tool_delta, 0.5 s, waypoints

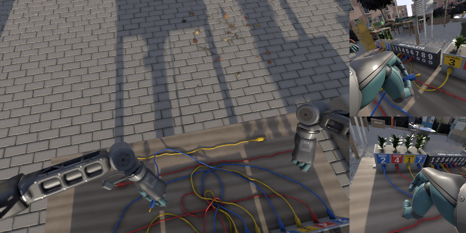R 510 693 108, 36 92 -14, -37 0 -93, 14, tips 17 26 106, 17 68 107, 6 43 75, -10 40 66. L -71 666 -40, -1 91 -42, -92 16 37, 3, tips 18 -34 106, 18 -58 107, 7 -45 63, -10 -43 56. Base. Camera 793, 0 92 40, 100 0 0

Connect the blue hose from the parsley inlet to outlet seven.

R515431553524500445501t500500500i500500500m500500500r500500500 L497430543516494474497t502485491i503513493m500500500r500501501 B500500500
